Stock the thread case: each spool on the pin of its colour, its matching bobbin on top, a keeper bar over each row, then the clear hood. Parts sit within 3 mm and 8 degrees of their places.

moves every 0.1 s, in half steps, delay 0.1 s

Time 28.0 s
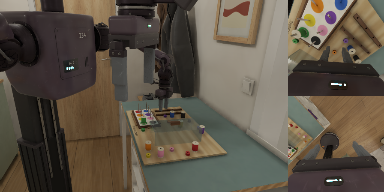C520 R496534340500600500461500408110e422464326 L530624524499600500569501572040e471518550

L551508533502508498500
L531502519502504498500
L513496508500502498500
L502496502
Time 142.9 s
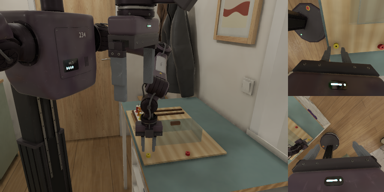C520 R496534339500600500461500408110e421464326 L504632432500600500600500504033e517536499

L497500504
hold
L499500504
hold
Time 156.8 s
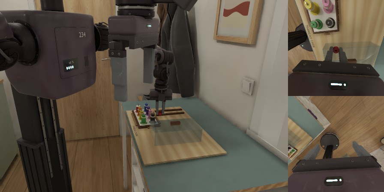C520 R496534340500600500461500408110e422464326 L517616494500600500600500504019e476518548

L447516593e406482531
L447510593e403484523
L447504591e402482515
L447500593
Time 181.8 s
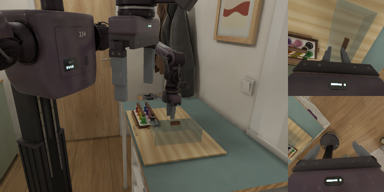C520 R496534339500600500461500408110e421463326 L535615477500600500530500404030e498520534

L516496478500520500500
L508496487500512500500
hold
L498498498
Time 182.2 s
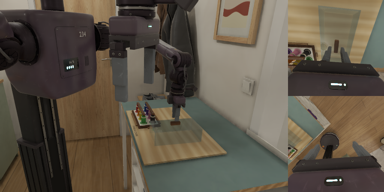C520 R496534339500600500461500408110e421463326 L539614473500600500517500401030e501520531

hold
hold
hold
L496510499
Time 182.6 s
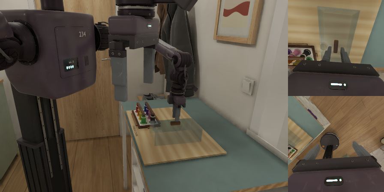C520 R496534339500600500461500408110e421463326 L539614473500600500517500401030e501521531

L496520501
L498524502
L498524500
L496520499
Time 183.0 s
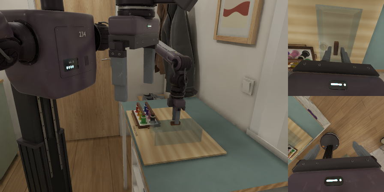C520 R496534339500600500461500408110e421463326 L539619473500600500517501402030e502522530

L498512500
L498504500
hold
L498498500500500498470
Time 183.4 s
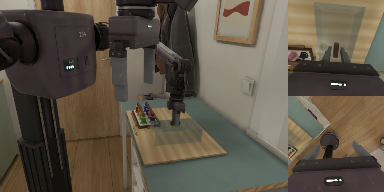C520 R496534339500600500461500408110e421463326 L539622473500600500517500401030e502523530

hold
hold
hold
hold
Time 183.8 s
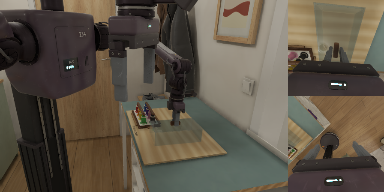C520 R496534339500600500461500408110e421463326 L539622473500600501517501402016e502523530

hold
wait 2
L496488499
L496478499498500500500
L495470503498496500500
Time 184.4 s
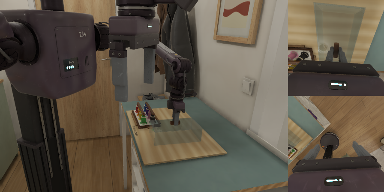C520 R496534339500600500461500408110e421463326 L539620473500600500517500402015e501522531

L490468511500490500500
L480466521500480500500
L473464532500470500500
L467460539500466500500
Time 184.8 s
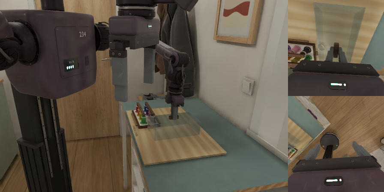C520 R496534339500600500461500408110e421463326 L535613478500600500532500405015e496520536

L467454543500464500500
L467452541500464500500
L470454538500466502500
L477466527500474500500
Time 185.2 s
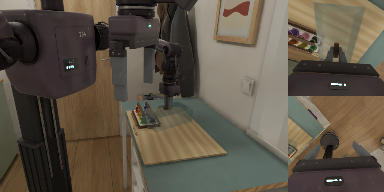C520 R496534340500600500461500408110e421463326 L529603487500600499557499418015e485518544

L485482516502486500500
L490490511502490500500
L491490509500490500500
L491490509500492500500
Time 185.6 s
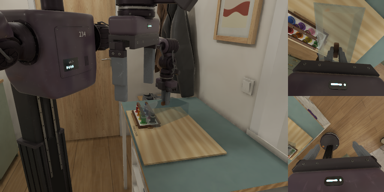C520 R496534339500600500461500408110e422463326 L526600490500600500565500424015e481518546

L489490508500492500500
L488490510500490500500
L486488514500488500500
Re506500503 L480490525500478500500e474486512
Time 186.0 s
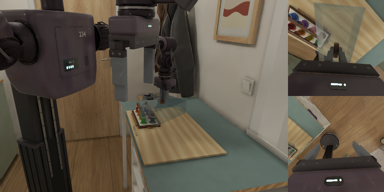C520 R496534340500600500461500408110e422463326 L524599493500600500570500429015e478517547

L472496536500468500500
L462500547500460500500
L464498545500462498500
L467498541500464500500e454472511
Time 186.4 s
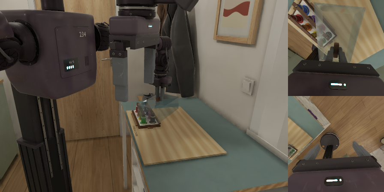C520 R496534340500600500461500408110e421463326 L518599502500600500587499450015e466512551

L467496541500464502500e457458505
L467490541502462500500e457454501
L467482541502464500500e456456499
L467478541500464500500e450460498
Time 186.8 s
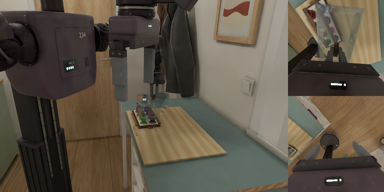C520 R496534339500600500461500408110e422463326 L511597511500600500597500477015e455502552

L465480541500464500500
L467486543500462500500
L469498542500464500500
L470522538500468500500
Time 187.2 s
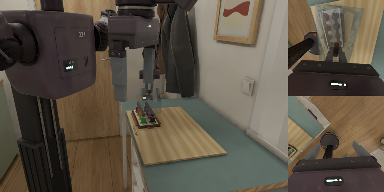C520 R495534339500600500461500408110e422463326 L505595520500600500600500502015e446497551

L473546532502472500500
L480574521502480500500
L488584512500488500500
L493558505
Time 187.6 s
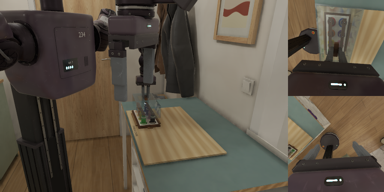C520 R496534340500600500461500408110e422463326 L501611526500600500598500522015e446497551

L496526501
L496506497
hold
hold
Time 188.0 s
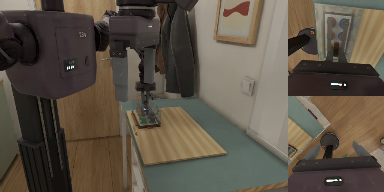C520 R496534340500600500461500408110e422463326 L501615526500600500598500522015e448498551

hold
L500500500
L500506500e504510503
L496514499
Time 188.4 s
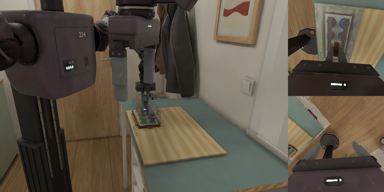C520 R496534340500600500461500408110e422464326 L501616527499600500598501522015e449499552

L496516499
L496510499
hold
hold
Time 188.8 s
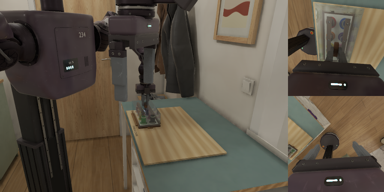C520 R496534339500600500461500408110e422464326 L501618527500600500598500522015e450500552

hold
L498498500
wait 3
L498496500
hold
hold
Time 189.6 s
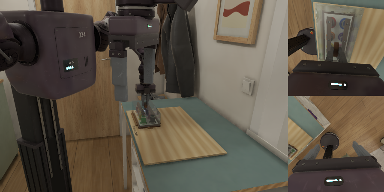C520 R496534340500600500461500408110e422464326 L501618527500600500598500522015e450500552

hold
L496498497500500500512
hold
hold
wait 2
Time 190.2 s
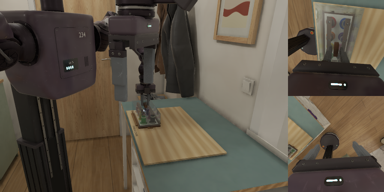C520 R496534339500600500461500408110e422464326 L501618527500600500598500522027e450500552

hold
L498496500
L498482500500498498500
L499470496500498498540
L502464488500500500540
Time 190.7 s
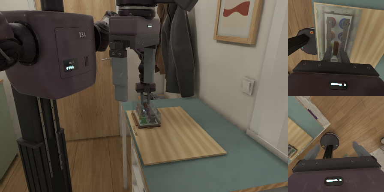C520 R496534340500600500461500408110e422464326 L501615526500600500597500523027e448499551

L512464476500500500540
L530466452500500500540
L547468433500500500540
L555470424500500500540
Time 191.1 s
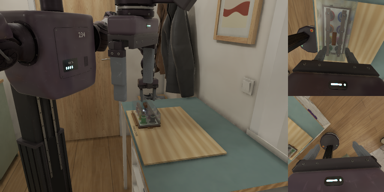C520 R495534339500600500461500408110e422464326 L507607517500600500597500523067e453502552

L553468421500500500540
L545468432500500500540
L535470447500500500528
L520480467
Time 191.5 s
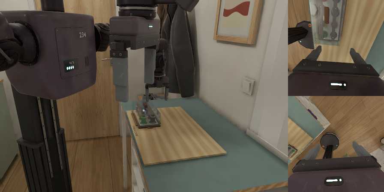C520 R496534339500600500461500408110e422464326 L518601502500600500597500523107e467510551

L507490483
hold
hold
hold
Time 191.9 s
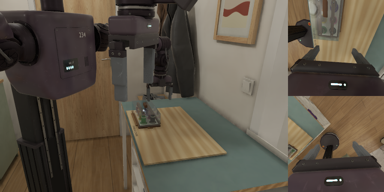C520 R496534340500600500461500408110e421464326 L520599500500600500597500523109e470511550

hold
hold
hold
hold
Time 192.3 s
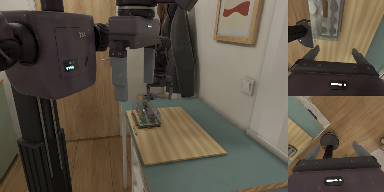C520 R496534339500600500461500408110e422464326 L520600500500600500597500523109e470511550

hold
hold
hold
hold
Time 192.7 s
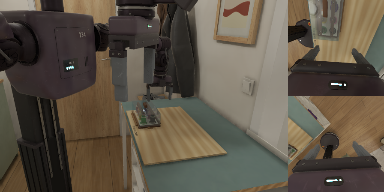C520 R496534339500600500461500408110e422464326 L520600500500600500597500523109e470511550

done
